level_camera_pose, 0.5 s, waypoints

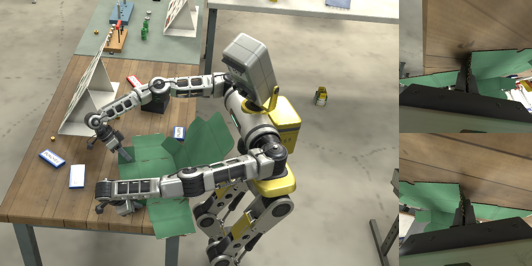R -197 1313 1375, 63 77 -12, -25 34 91, 2. L -130 1315 1132, 48 77 43, -25 -35 90, 2. Base. Camera 2199, 5 65 76, 100 -7 0
R451828594563577488475534591002 L468829533548577543475465590002 B500500500

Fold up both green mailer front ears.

R452827595550581470466550580000 L469828532527581551488450586000
